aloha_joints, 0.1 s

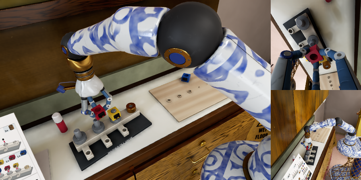R joints -30 46 -31 69 23 71 72, 614 123 138, 0 -1 -100, 29 -96 1, 33, tips 0 -27 145, 15 9 144, -24 15 145. Torso joints 586. Base. Camera 198 358 562, 53 -58 -62, -78 -61 -9
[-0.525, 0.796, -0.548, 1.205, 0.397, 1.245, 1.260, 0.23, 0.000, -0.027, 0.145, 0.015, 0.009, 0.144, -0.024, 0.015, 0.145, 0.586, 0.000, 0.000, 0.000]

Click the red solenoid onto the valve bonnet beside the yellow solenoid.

[-0.536, 0.830, -0.548, 1.146, 0.415, 1.265, 1.341, 0.13, 0.000, 0.000, 0.132, -0.012, -0.007, 0.124, 0.008, -0.007, 0.123, 0.586, 0.000, 0.000, 0.000]
